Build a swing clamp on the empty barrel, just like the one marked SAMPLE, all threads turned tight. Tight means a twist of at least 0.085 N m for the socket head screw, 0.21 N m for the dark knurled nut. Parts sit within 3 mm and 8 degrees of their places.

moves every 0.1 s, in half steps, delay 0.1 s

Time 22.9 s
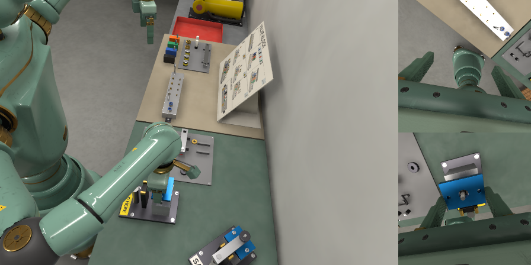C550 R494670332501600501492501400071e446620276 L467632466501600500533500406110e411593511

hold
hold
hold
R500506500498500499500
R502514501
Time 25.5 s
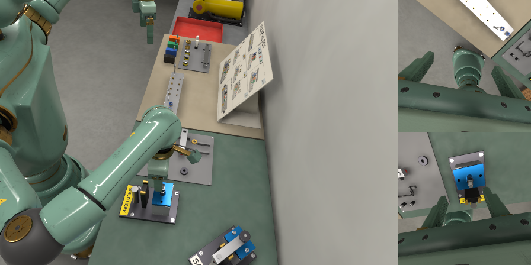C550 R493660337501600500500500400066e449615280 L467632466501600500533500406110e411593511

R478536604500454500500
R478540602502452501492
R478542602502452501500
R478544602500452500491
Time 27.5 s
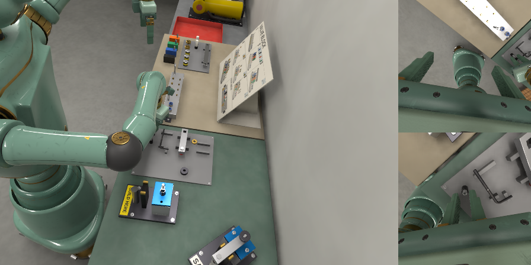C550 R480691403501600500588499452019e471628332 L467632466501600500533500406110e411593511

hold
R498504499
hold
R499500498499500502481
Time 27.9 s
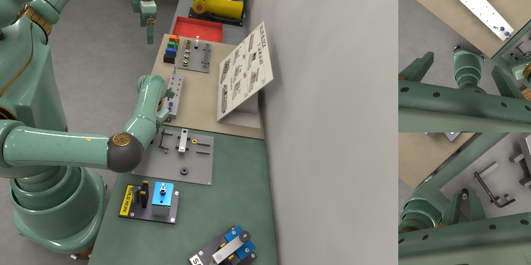C550 R480694403501600500588499452019e471629332 L467632467501600500533500406110e411593511

hold
R500498500
hold
hold
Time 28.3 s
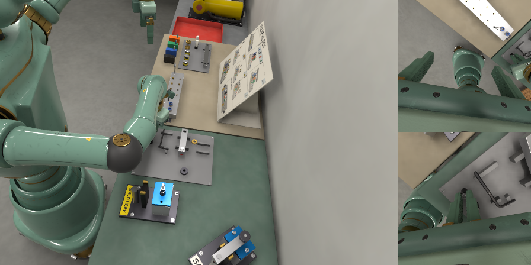C550 R480694403501600500588500452009e471629332 L467632467501600500533500406110e411593511

hold
R498478499
R499456496
R505436483501492498500
R508430465500482500500
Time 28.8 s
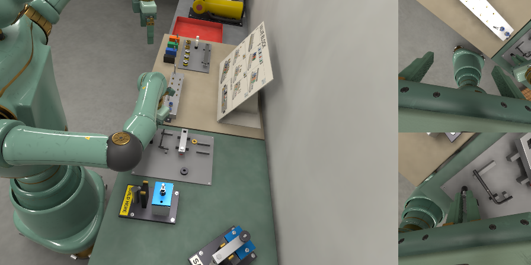C550 R480689403501600500588499452009e471627331 L467632467500600500533500406110e411593511

R516436436500468500500
R522448413499456502500
R525454401498450501500
R523454401498448501500
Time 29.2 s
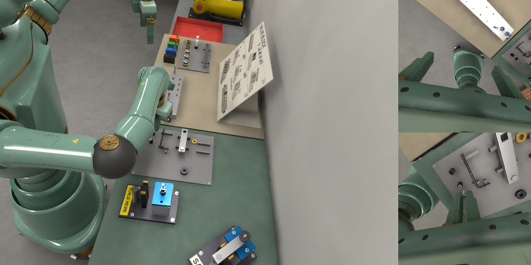C550 R483677391501600501596499472009e469617319 L467632467501600500533500406110e411593511

R523456401498448501500
R523456401498450499500
R526456399498450499500
R526454399498448501500
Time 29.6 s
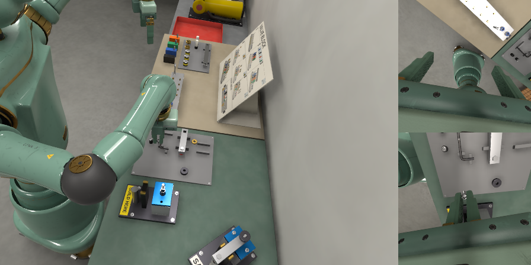C550 R489667370501600501600499509009e462610302 L467632467501600500533500406110e411593511

R526454399498448501500
R525458401498450501500
R523478411498456499500
R519504424498464499500
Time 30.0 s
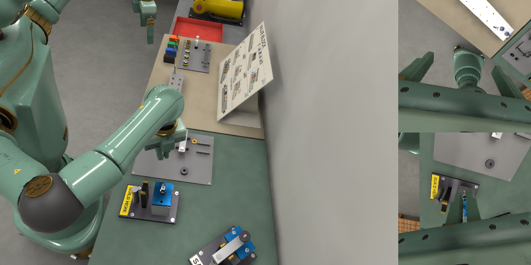C550 R494658349501600500589499545009e453605288 L467632467501600500533500406110e411593511

R511540453498478499500
R505566483
R501566498
R498550501500500500500
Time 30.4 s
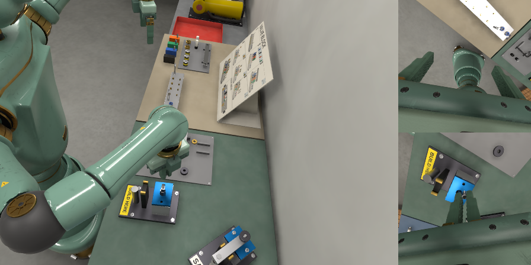C550 R497665338501600500580499559009e450608283 L467632466501600500533500406110e411593511

R498526499
hold
hold
hold
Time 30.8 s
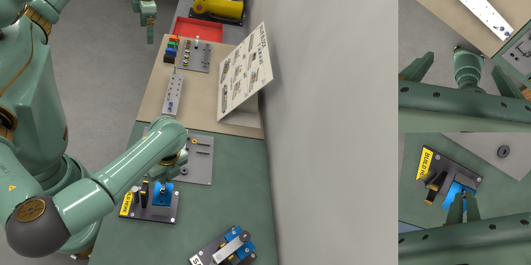C550 R497672339501600500580499560009e450612282 L467632466501600500533500406110e411593511

R498502499
R496506499502500501500
R496510499
R496510501
R498510501500498500500
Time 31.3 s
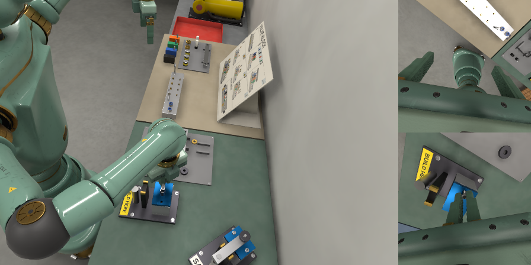C550 R496673338501600501580499559009e450612282 L467632466501600500533500406110e411593511

R498510499
R498510499
R498510499
R498508499
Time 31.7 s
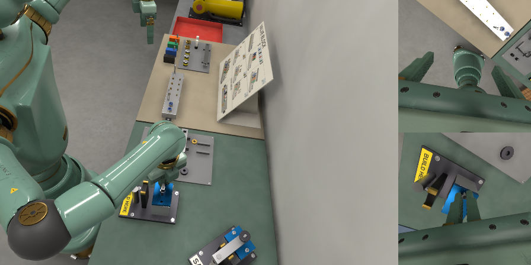C550 R496675339501600501580499560009e450613282 L467632466501600500533500406110e411593511

R498498499
hold
R500500500
hold
